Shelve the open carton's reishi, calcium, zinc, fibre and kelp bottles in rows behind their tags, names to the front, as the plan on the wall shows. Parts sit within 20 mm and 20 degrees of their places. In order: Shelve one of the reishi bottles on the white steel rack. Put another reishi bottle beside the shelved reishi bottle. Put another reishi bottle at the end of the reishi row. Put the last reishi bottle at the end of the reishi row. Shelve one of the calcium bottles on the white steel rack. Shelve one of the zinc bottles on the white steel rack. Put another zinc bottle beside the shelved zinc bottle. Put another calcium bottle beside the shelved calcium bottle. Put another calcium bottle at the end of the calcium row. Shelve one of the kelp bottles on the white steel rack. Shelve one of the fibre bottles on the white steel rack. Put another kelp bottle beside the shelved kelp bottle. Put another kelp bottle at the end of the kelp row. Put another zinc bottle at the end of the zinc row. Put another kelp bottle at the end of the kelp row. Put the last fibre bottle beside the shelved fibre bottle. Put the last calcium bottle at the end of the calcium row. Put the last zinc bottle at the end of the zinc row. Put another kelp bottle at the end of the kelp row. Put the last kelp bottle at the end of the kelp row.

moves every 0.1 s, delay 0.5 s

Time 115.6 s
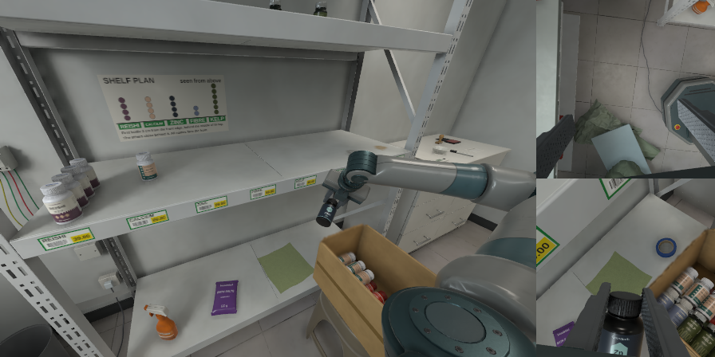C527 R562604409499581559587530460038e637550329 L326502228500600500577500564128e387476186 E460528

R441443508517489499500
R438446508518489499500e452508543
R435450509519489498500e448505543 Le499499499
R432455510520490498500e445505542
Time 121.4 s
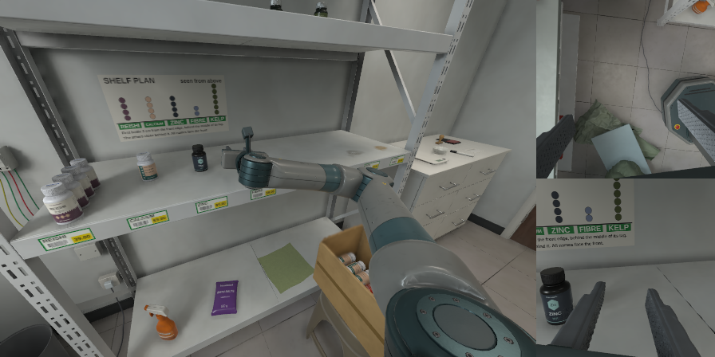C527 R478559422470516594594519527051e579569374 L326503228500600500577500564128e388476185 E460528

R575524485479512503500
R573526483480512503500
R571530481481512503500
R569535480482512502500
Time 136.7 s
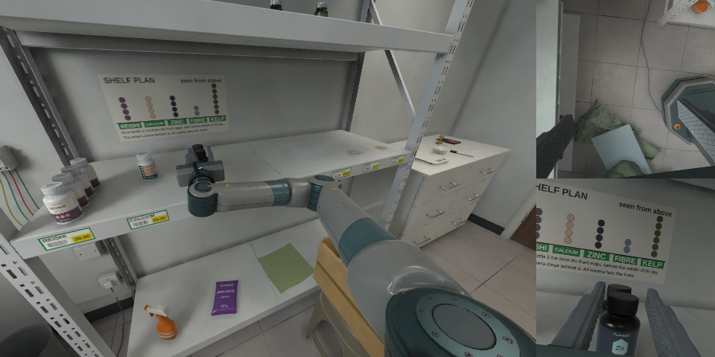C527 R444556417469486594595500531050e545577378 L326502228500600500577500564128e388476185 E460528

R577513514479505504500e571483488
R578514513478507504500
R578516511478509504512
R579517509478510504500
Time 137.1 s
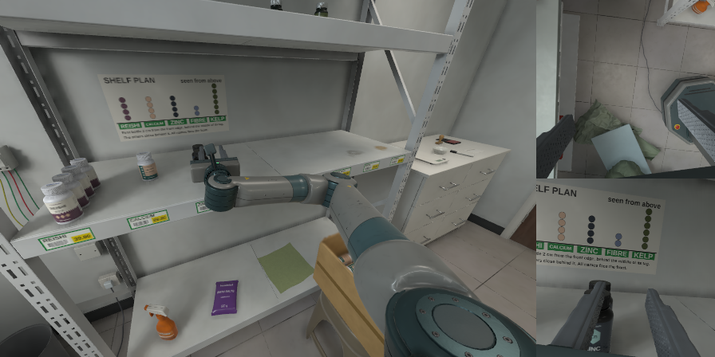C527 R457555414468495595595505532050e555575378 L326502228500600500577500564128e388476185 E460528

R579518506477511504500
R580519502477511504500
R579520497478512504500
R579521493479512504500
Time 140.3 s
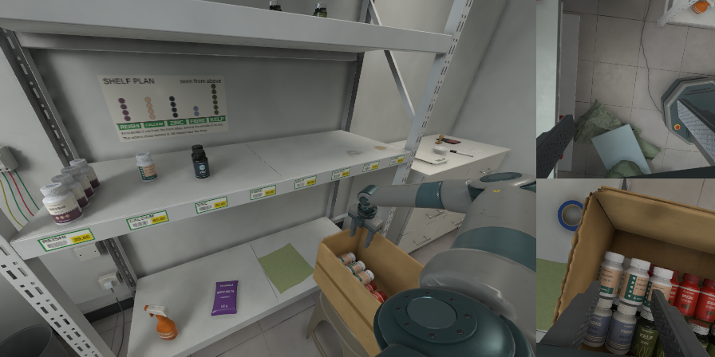C527 R608667417512598513551505414062e630557340 L326503228500600500577500564128e387476185 E460528

R501499499
hold
hold
hold
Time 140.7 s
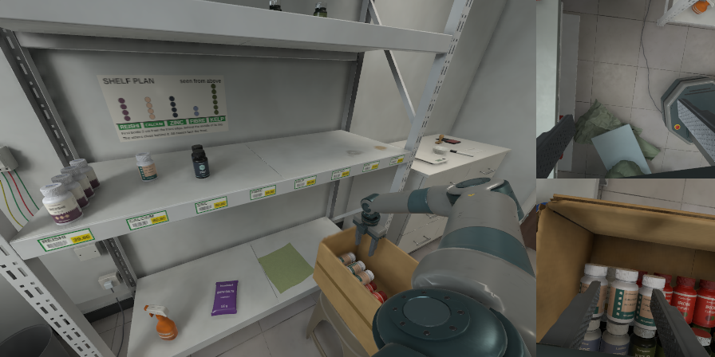C527 R615678417512599506542501409062e625562345 L326503228500600500577500564128e387476185 E460528

hold
R499498498
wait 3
R500508499500500500482
R500518500
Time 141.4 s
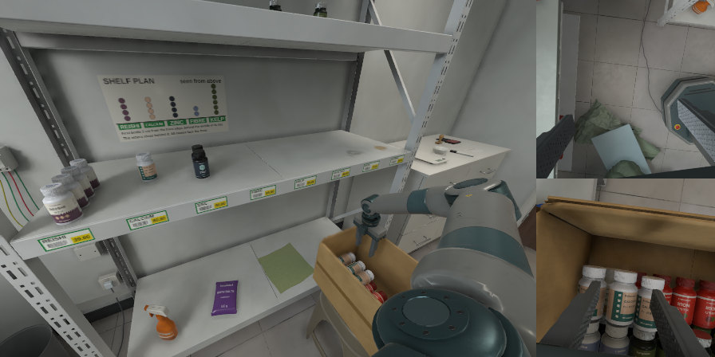C527 R616679417513599506542500409062e625563345 L326503228500600500577500564128e387476185 E460528

R501531500
R502539500
R503543500
R503544500
R503539501
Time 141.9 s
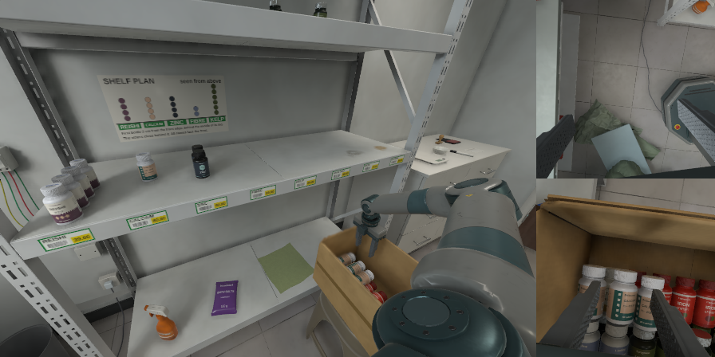C527 R616679417513599506542500409054e625563345 L326503228500600500577500564128e387476185 E460528

R504533501
R504526500
R503520500
R502516500e489512507
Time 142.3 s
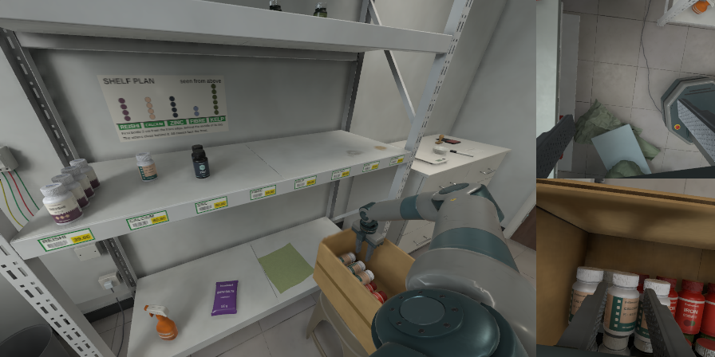C527 R616691417512599506541500409044e621569349 L326503228500600500577500564128e387476185 E460528

R502514500
R502513501
R501513500
hold
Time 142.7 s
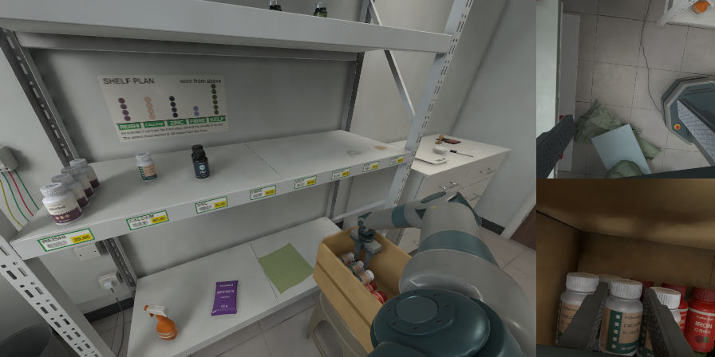C527 R617702418512599506541500409044e616577352 L326503228500600500577500564128e387476185 E460528

R501505499
hold
hold
R500499499
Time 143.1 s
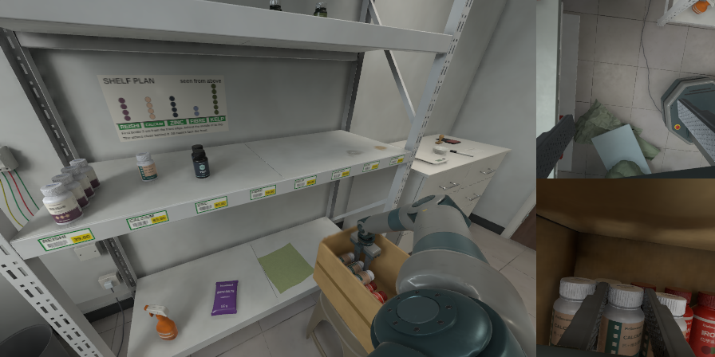C527 R618707418512599506542500409044e613580354 L326503228500600500577500564128e387476185 E460528

R500499499500500500460
R500499499500500500460
R500499499500500500490
R500499499500500500490
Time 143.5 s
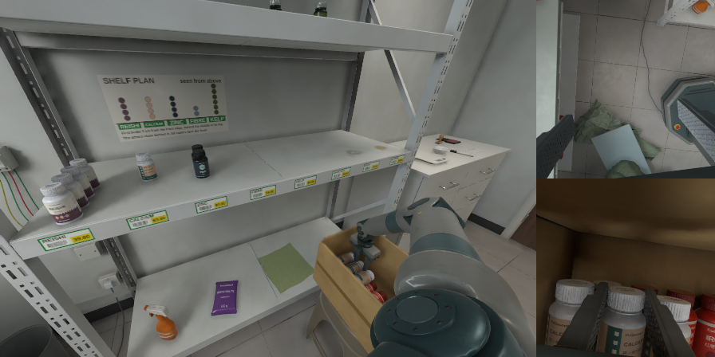C527 R618710418512599506542500409044e611582354 L326502228500600500577500564128e387476185 E460528

R500498499500500500490
R500497499
R500494499
R500487500
R500479500
R500472499
R500467499
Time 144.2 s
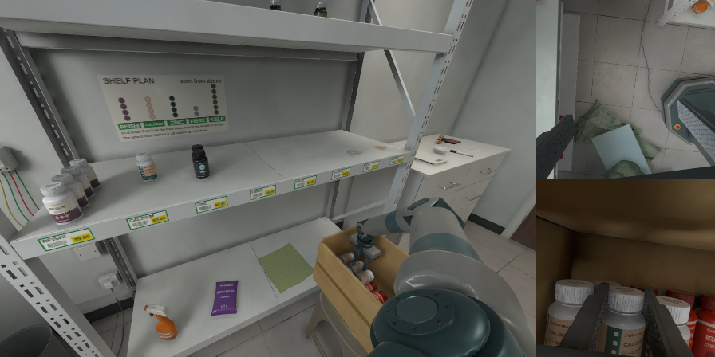C527 R618710418512599506541500409042e611582354 L326502228500600500577500564128e387476185 E460528

R500469499
R500472499
R500481499
hold
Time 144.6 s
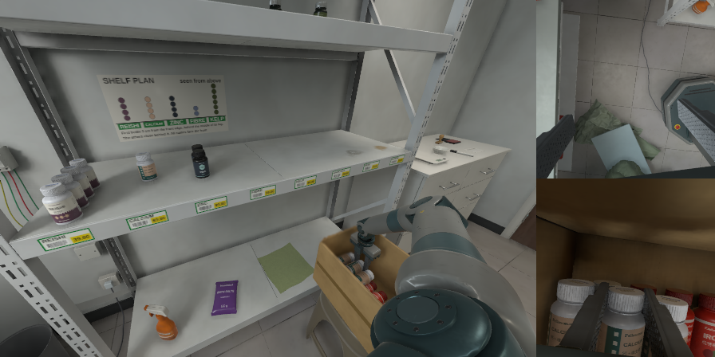C527 R618707418513599506542500409042e613580354 L326502228500600500577500564128e387476185 E460528

hold
hold
hold
R497487498503497501500
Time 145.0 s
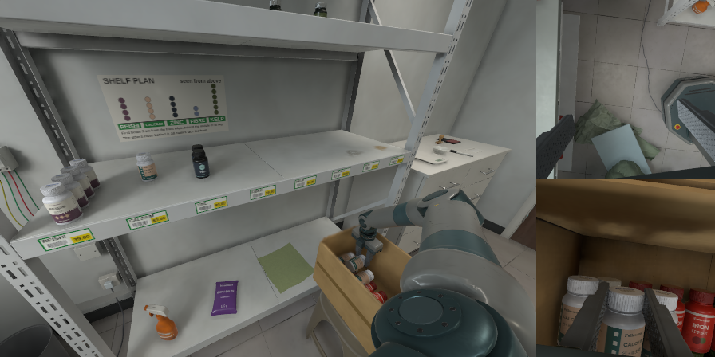C527 R618698418513599506542500409042e617574352 L326502228500600500577500564128e387476185 E460528

R494476497505494502500
R490460495509490503500
R487449493511488504500
R483438491513485505500
R479431490514484504500e535455457
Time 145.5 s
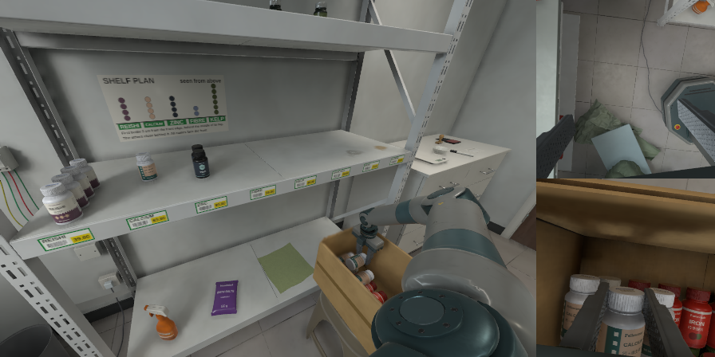C527 R618696418513599506541500409042e618572351 L326502228500600500577500564128e387476185 E460528

R476427490514483503500e532458455
R473425491514483502500e527463457
R472425492514483500500e524467457
R471426492514483499500
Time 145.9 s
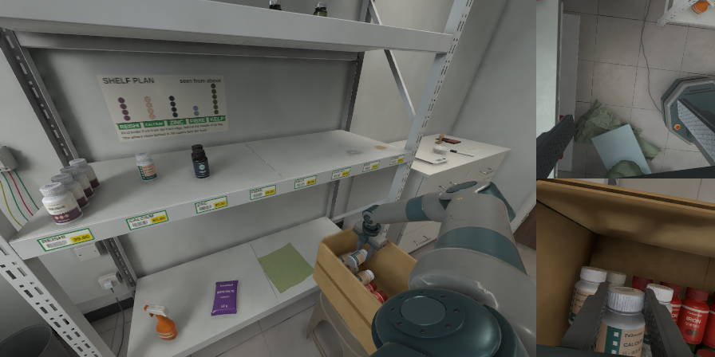C527 R616687417510598514549508413042e625564345 L326502228500600500577500564128e387476185 E460528

R469426493513484498500
R468427493513484498500
R466427494512484497500e510481471
R465428495512484496500e508485475
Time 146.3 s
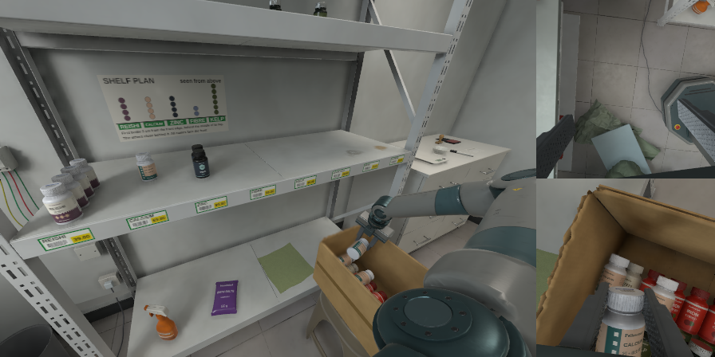C527 R609665415503595531563522426042e635550332 L326502228500600500577500564128e387476186 E460528

R463429496511485495500e506489481
R461429498511485495500e504490486
R460430499512486495500e501493492
R457432499512486494500e499494498
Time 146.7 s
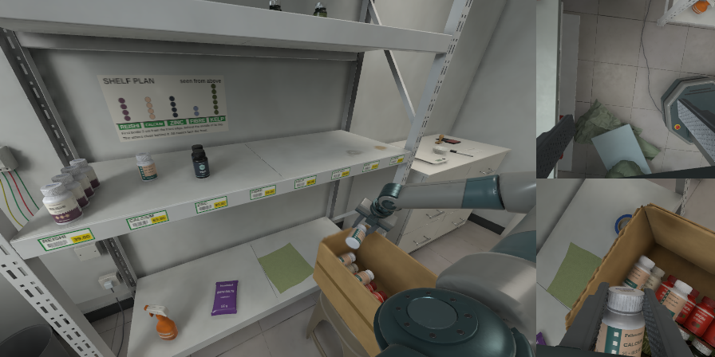C527 R600642413498590544575530442042e641541320 L326502228500600500577500564128e387476186 E460528

R455433500512486494500e498500504
R453435502512486493500
R451437503512487493500
R448439504513487493500
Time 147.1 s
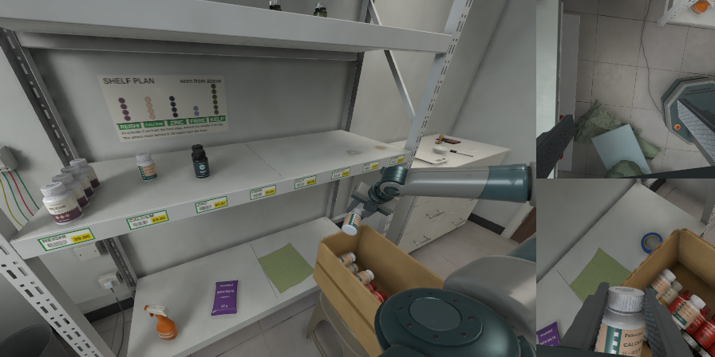C527 R589620412494584555585532459042e643536312 L326502228500600500577500564128e387476186 E460528

R445441505514487494500
R442443506515487494500
R440445508516487495500e479527546
R438448509517487495500e472533553
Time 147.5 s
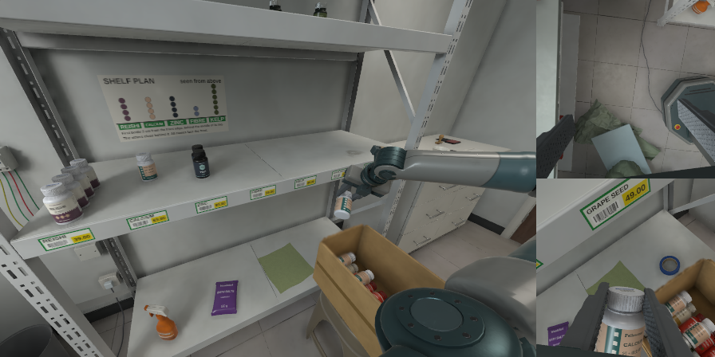C527 R575599412491577564593530477042e643535313 L326503228500600500577500564128e387476186 E460528

R435451510518487496500
R433455510519487497500
R429460510519487498500
R427465509520487499500
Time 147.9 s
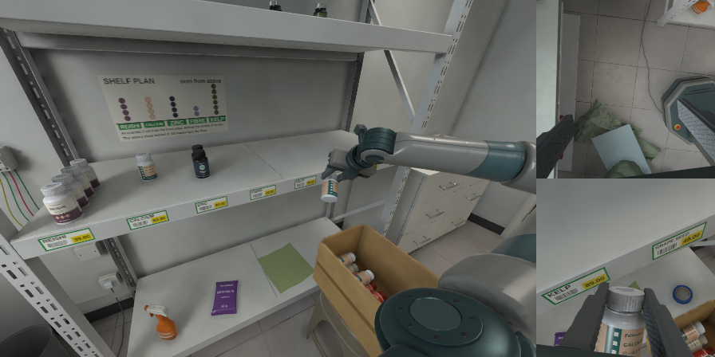C527 R558580414487568572597525494042e640538322 L326503228500600500577500564128e387476186 E460528

R424472509521488499500
R422478507521489500500
R421484504521490501500
R421489500521491502500
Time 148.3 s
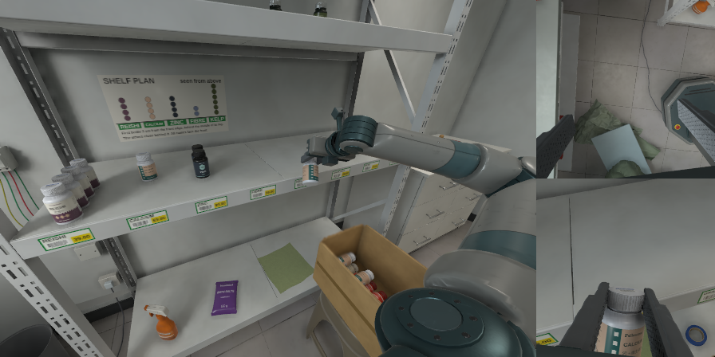C527 R538565417479555581597519512042e630549338 L326502228500600500577500564128e387476186 E460528

R421493493521492503500
R422495487520493503500
R423497481519495504500
R425497476518497504500
